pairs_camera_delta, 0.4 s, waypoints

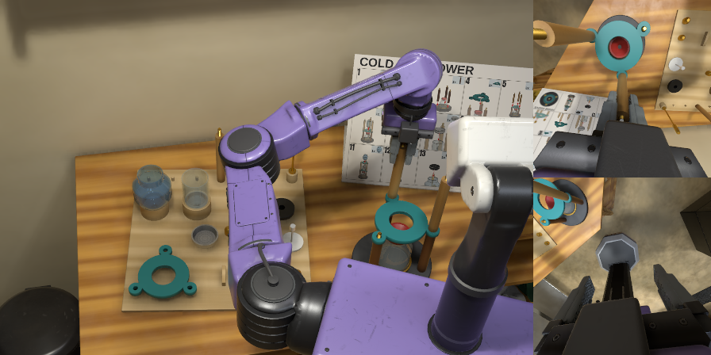R 424 81 1247, -2 67 74, 96 22 -17, 94. L 260 -43 1529, -2 67 74, -99 -10 6, 19. Base. Camera 1377, 2 -67 -74

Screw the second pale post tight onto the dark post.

R: position x=+0 y=+0 z=+0 | L: position x=+0 y=+0 z=+0 rotation rx=-1.0 ry=+30.8 rz=+34.0 grip=+15 | base forward=+0 left=+0 turn_left=+0.0
